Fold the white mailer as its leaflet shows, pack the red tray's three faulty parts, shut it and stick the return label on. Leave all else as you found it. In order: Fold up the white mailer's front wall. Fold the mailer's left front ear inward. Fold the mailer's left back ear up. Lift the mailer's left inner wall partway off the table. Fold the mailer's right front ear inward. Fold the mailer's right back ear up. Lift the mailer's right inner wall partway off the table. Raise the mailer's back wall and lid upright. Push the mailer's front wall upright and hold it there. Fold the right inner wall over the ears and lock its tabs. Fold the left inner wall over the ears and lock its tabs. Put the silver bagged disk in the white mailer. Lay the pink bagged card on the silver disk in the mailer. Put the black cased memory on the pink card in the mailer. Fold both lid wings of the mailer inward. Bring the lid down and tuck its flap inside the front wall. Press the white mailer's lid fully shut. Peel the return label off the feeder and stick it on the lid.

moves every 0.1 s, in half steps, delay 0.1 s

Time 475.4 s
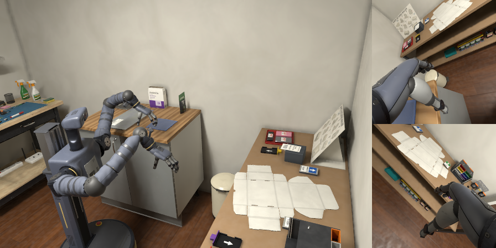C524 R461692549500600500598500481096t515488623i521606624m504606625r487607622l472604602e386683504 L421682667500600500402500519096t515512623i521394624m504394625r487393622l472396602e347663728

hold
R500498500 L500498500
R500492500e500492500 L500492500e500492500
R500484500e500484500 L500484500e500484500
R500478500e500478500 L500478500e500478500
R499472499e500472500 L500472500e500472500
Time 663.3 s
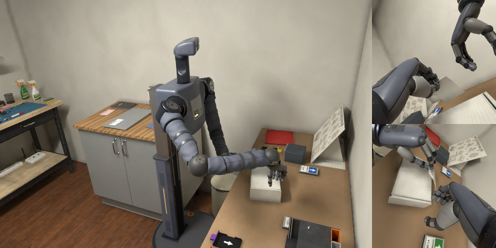C524 R592706529499600500556500583046t515516624i521577625m504577626r487578622l473580609e504656494 L593703563586547480454588511000t516459624i521448625m504448626r488452621l472451609e535704656

hold
L497516500
L493532501500498500500
L484534504
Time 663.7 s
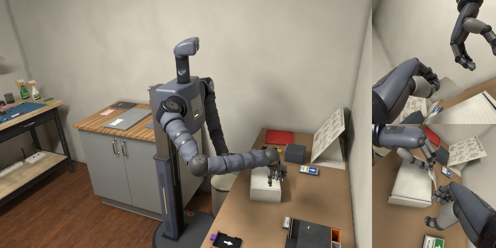C524 R592707530499600500556500583046t515516624i521577625m504577626r487578622l473580609e504656494 L593704563586547480454588511000t516459624i521448625m504448626r488452621l472451609e535704656

R501502507500498500500 L477530506
R506512540500494500500 L473528507
R510526575499490499500e528514523 L472528506i499506498m500504497
R514532593499490499500e535516530 L473528507
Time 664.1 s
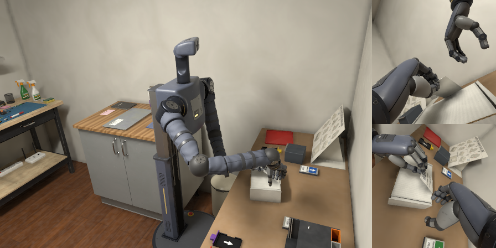C524 R592708533499600500554500584046t515516624i521577625m504577626r487578622l473580609e505657495 L589712564586547481454588510000t516459624i521448625m504448626r488452621l472451609e532704657

R516532589499490499500e537518534 L475530508
R511536571499492499500 L475528506
R507542549500494497500 L476526504
R501544524501496499500 L484516501
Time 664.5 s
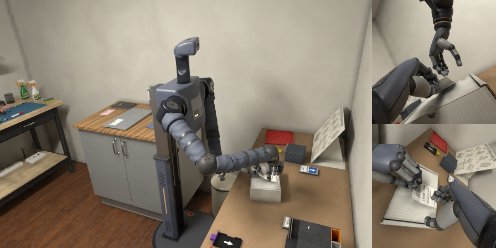C524 R595714550500600499548501587046t515516624i521577625m504577626r487578622l473580609e513661502 L584718565586547481454588510000t516459624i521447625m504449625r488452621l472451609e529705657

R500542508 L494506500
R500540503
R500538500
R500526497m500501500
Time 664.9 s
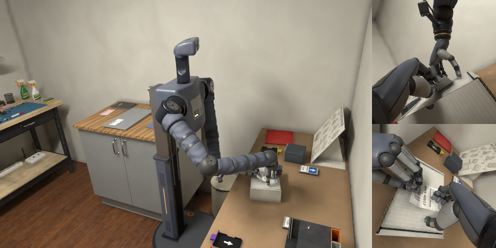C524 R596724555501600500546500589046t515516624i521577625m504576625r487578622l473580609e514666506 L581720565586547481454588510000t516459624i521448625m504448625r488452621l472451609e528705657

hold
Rt500500501i499501501m500503501
hold
Rm499504502
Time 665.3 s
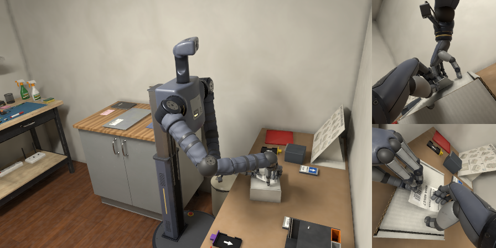C524 R596725555502600501547499589045t515516624i521577625m504575624r487578622l473580609e514666506 L581720566586547481454588510000t515459624i521448625m504448625r488452621l472451609e528705657

R496524496
Lt501496499i500503499m500502499
Ri500502500m500504501 L504502499t500501500i500501500m500501500
L507502499t500502500i500498500m500498500r500498500l500498500
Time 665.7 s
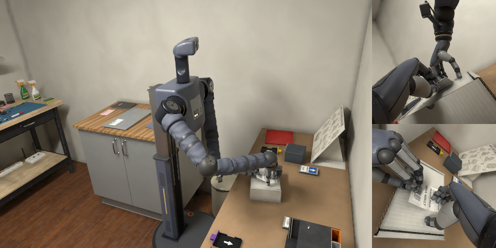C524 R596724555502600500546499589045t515516625i521576625m504576625r487578622l473580609e514666506 L581720566586547481454588510000t515459624i521448625m504448625r488452621l472451609e528705657

Rm500505501 L508502497t500503500i500497500m500497500r500497500l500497500
L508502497t500504500i500495500m500495500r500495500l499496500
Lt500508500i500492500m500491500r500493500l499490500
L504500499t500509500i500493500m500493500r500489500l500487500
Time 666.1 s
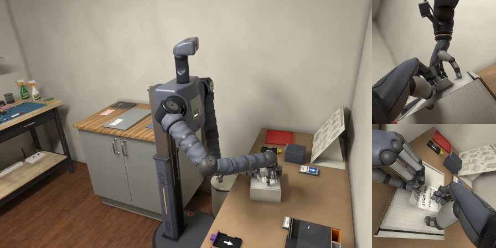C524 R596724555502600500547499588045t515517625i521577625m504577625r487578622l473580609e514666506 L581720565586547481454588510002t515462624i521445625m504445625r488449621l472449609e528705657

Rm500505502 Lt500508500
Ri499502501 L501502499t500506500r500494501
L497502500
L496502501t499502501
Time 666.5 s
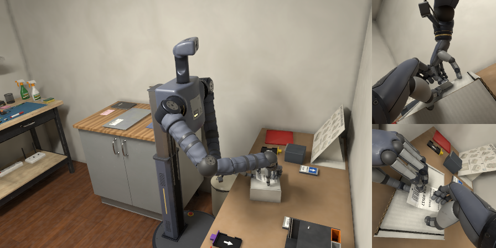C524 R596724555502600500547499588045t515517625i521577625m504577625r487578622l473580609e514666506 L581720565586547481454588510018t515471624i521438625m504438625r488439621l472436609e528705657

L493500501t499499500
Rt500498500 L490500501t499498500
Rm500506502 L490500501t499496500
L487500501
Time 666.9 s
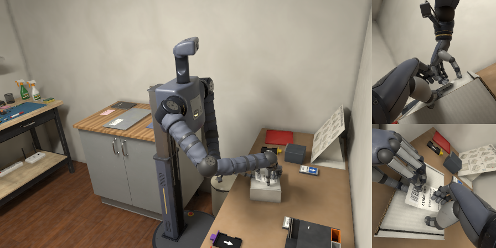C524 R596724555502600501546499589045t515517625i521577626m504577625r487578622l473580609e514666506 L580721566586547481454588510021t516474625i521438625m504438625r488437622l472436609e528705657

L486500503t499496499
L487498501t498496499
Lt498496498
Rm499507502 Lt500498500
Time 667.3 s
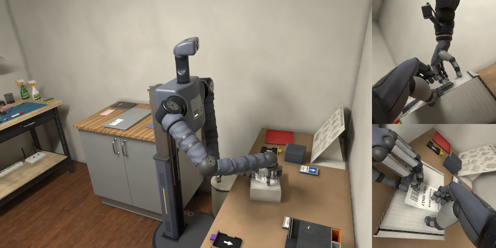C524 R596724555502600501546498589045t515517624i521577626m504576625r487578622l473580609e514666506 L579721566586547481455588510018t516472625i521438625m504438625r488437622l472436609e527705658

Ri500503500m500507502
Rt501498500
hold
hold
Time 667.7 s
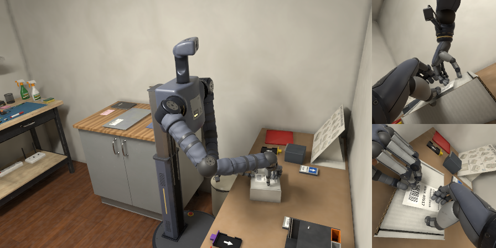C524 R596724555502600501547498588045t515517624i521577625m504577625r487578622l473580609e514666506 L578720566586547481454588510015t515469625i521438625m504438625r488437622l472436609e526705658

L507504499
hold
Rt501497500m500507502
L504502499
hold
Rm500508502
Rt501498501 L490502501
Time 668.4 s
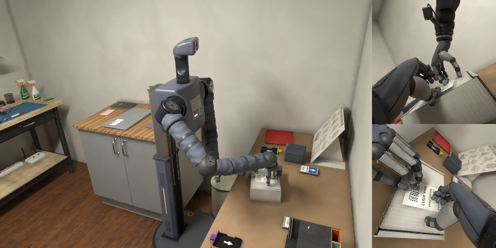C524 R596724555503600501547498589046t515516624i521577625m504577625r487578622l473580609e513666506 L578721566586547481454588510015t515468625i521438625m504438625r488437622l472436609e526705658

L475502506
Rm499508502 L466502509
Rt500497501 L467500513501502501500t500502500i500498500m500498500r500498500l500497500
R500510500 L482494538507504510500t500511500i500489500m500489500r500491500l500490500
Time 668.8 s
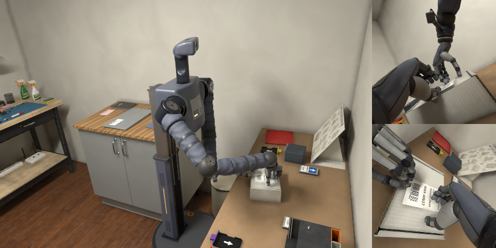C524 R596724555502600500547498588045t515517624i521578625m504577625r487578622l473580609e514666506 L573721567586547481454588510015t515468625i521438625m504438625r488437622l472436609e524705659

R501494504 L496488569514506520500t500517500i500483500m500484500r500484500l500486500
R511490523 L511482591518510524500l500487500e509490610
R521492541497500500500t500501500i500499500m500503501 L518478600520510525500t500500499i500501500m500501500r500499499l500500499e518478617
R520510537497500497500t500502499i500498500m501495499 L530480600518510527500t500503500i500498500m500497500r500497499l500496500e524470612
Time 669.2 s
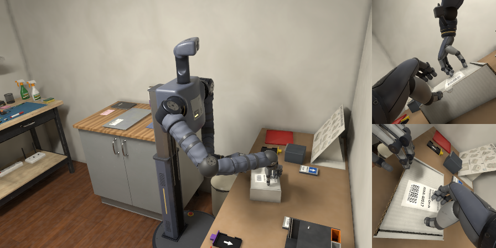C524 R597724557501600500547500589053t515514625i521580626m503584627r487578622l473580609e515666507 L571719580579559482444581521044t515483625i521423625m504424625r488424622l472422610e523705676

R510528518m501493498 L542482593516510527500t500511500i500489500m500488500r500489500l500488499e531462602
R500528503 L558486583514508525500t500519500i500480500m500483500r500481500l500483498e545458590
Rm500497500 L571490574511506525500m500485500r500485500e558452578
R490510496t500502500i500499500m500499500 L581496569511506525500e565446571
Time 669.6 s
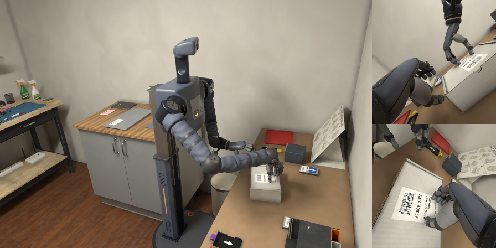C524 R600724562503600499547499588047t515516624i521577625m504578625r487578622l473580609e518667510 L579715601564575485432565535063t515492625i521413626m504414626r488413622l472411609e530697699

R482494499t501506500i500496500m500499500 L583496569510506527500e568438568
R466488506t501506500 L582496571508504525500e568428565
R452492509t500499500i501501500 L576494568508504523500e565418559
R459510507t500496500 L548494545507502516500
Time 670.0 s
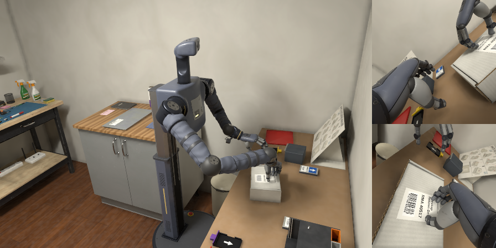C524 R597723563502600499547500588040t515520624i521575625m504577625r487578622l473580609e515666507 L597715617548587489423548542079t515500624i521406625m504406626r488406622l472406607e545683714

R479528504 L517498517
R493528501i500501500 L501502501500500503500
R494520497
R487508499m500501501e496496493
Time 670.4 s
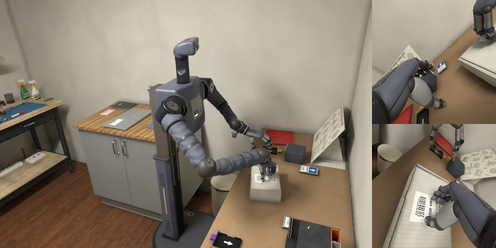C524 R591725564503600499547499588044t515517624i521576625m504576625r487578622l473580609e512668506 L603714623541591491420541545079t515500624i521406625m504406626r488406622l472406607e551675719

R480490500m500502501e492488483
R466486506i500501501
R455490509
R460510509m500499500
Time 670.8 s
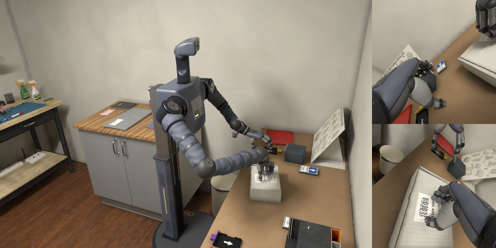C524 R587723564502600499547500588046t515516624i521578626m504578626r487578622l473580609e510666503 L603714623541591491420540545079t515500624i521406625m504406626r488406622l472406607e551675719

R479528504i500499499
R494528503
Rt500498500i500503500m500503500r500502500l500502500
R494502494t500488500i501513500m500513500r500510500l500510500
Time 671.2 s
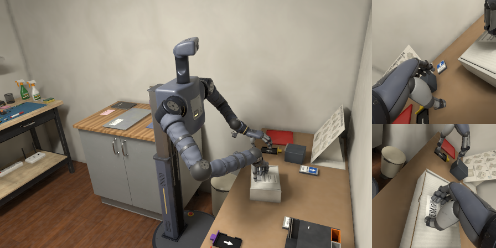C524 R582725566503600499547499588045t515516624i521576625m504576625r487578622l473580609e506668502 L602714623541591491420541544079t515500624i521406625m504406626r488406622l472406607e551675719

R492484489t500479500i501520500m500523500r500516500l500513498
R491464466500502500500t500483500i501522499m500523499l500510498
R491454438499504499500t500493500i500508500m500509500l500506498
R487454422500504497500i500499500m500499500
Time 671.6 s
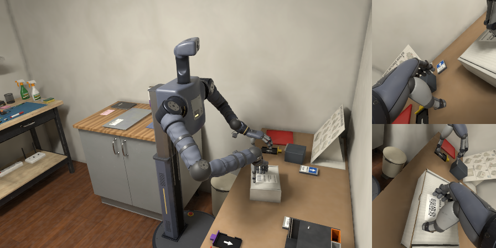C524 R581721563502600499547500588082t515499624i522595625m504596625r487592622l473591608e504666499 L603714623541591491420540545079t515500624i521406625m504406626r488406622l472406607e551675719

R487456419500504497500t500502500m500495501r500501500
R489458418500504497500
R490458419500504497500
R489458421500504497500
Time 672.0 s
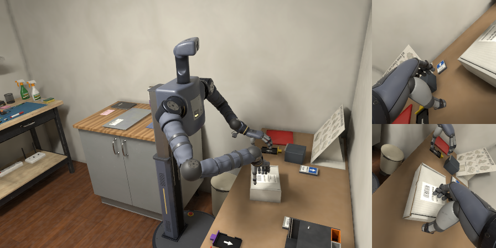C524 R578712545505600499550499587081t515499624i521595625m504595625r487595622l473595607e495659491 L603714623541591491420540545079t515500624i521406625m504406626r488406622l472406607e551675719

R489458421500504497500e463464475
R490458419500506497500 L500500500
R489458421
R491474446500502500500
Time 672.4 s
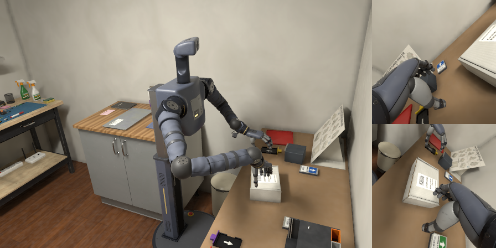C524 R576702528508600498553497585080t515499624i521594625m504595626r487595622l473595607e486652486 L603714623541591491420540545079t515500624i521406625m504406626r488406622l472406607e551675719

R497490480
hold
hold
hold
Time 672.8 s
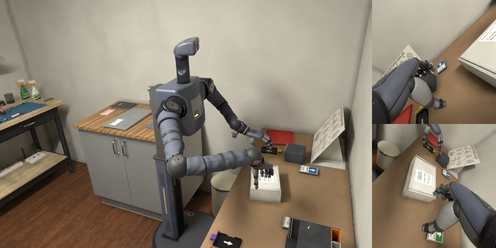C524 R575699521508600498554497584080t515499624i521594625m504595626r487595622l473595607e483650484 L603714623541591491420540545079t515500624i521406625m504406626r488406622l472406607e551675719

hold
L497500500
L496498501
L496498501
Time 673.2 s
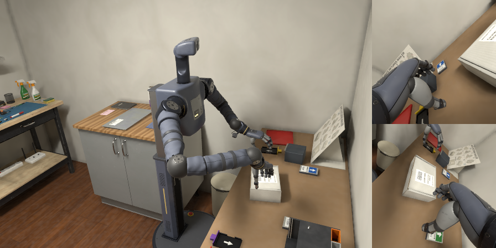C524 R575699521507600498554497584080t515499624i521594625m504595626r487595622l473595607e484650484 L603714623541591491420540545079t515500624i521406625m504406626r488406622l472406607e551675719

hold
hold
hold
hold
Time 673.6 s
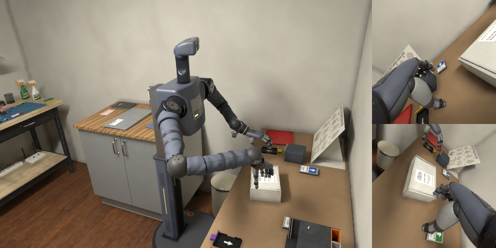C524 R575699521508600498554497584080t515499624i521594625m504595626r487595622l473595607e484650484 L602714623541591491420540545079t515500624i521406625m504406626r488406622l472406607e550675719

hold
hold
hold
hold
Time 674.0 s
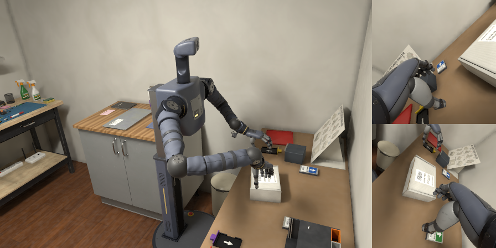C524 R575699521508600498554497584080t515499624i521594625m504595626r487595622l473595607e484650484 L602714623541591491420540545079t515500624i521406625m504406626r488406622l472406607e550675719

hold
hold
hold
hold
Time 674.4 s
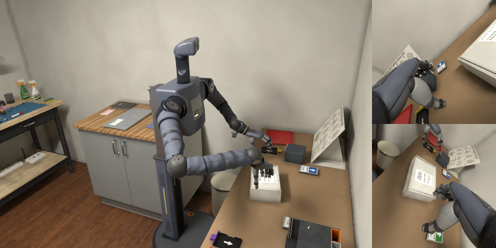C524 R575699521508600498554497584080t515499624i521594625m504595626r487595622l473595607e484650484 L602714623541591491420540545079t515500624i521406625m504406626r488406622l472406607e550675719

done
